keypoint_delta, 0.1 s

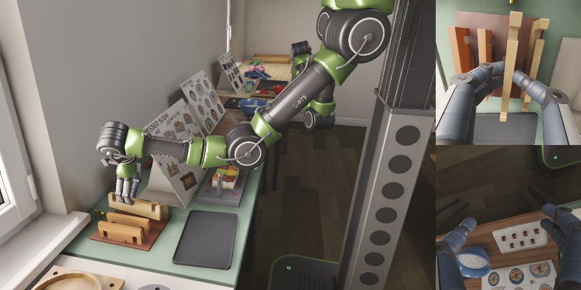R 405 416 1548, 0 100 0, -41 0 -91, 92, tips 0 -55 145, 12 54 147, -12 54 147. L -267 545 812, -8 100 -1, 27 3 96, 6, tips 0 12 145, 12 -11 147, -12 -11 147. Base. Camera 1428, 0 41 91, 100 0 0

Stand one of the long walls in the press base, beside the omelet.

R501500500501500504497500496t500500500i500500500m500500500 L568470498443490488444485501t500482491i500515493m500514493 B500500500
